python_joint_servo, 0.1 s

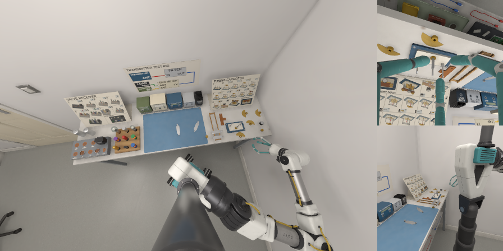R joints 42 74 -47 124 93 -60 -87, 508 -231 168, 22 54 -81, -65 70 29, 37, tips 0 -25 200, 22 13 200, -21 12 200. Torso joints 456. Base. Camera 21 28 1104, 29 22 -93, 61 -79 0
arm.servo_j([0.729, 1.297, -0.825, 2.158, 1.624, -1.050, -1.518])
arm.gripper.move(0.037)
arm.move_thumb(0.000, -0.025, 0.200)
arm.move_index(0.022, 0.013, 0.200)
arm.move_middle(-0.021, 0.012, 0.200)
torso.move(0.456)
base.move(0.000, 0.000, 0.000)

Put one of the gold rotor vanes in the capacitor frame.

arm.servo_j([0.730, 1.295, -0.826, 2.160, 1.620, -1.050, -1.514])
arm.gripper.move(0.038)
arm.move_middle(-0.022, 0.012, 0.200)
base.move(-0.007, -0.043, 0.119)
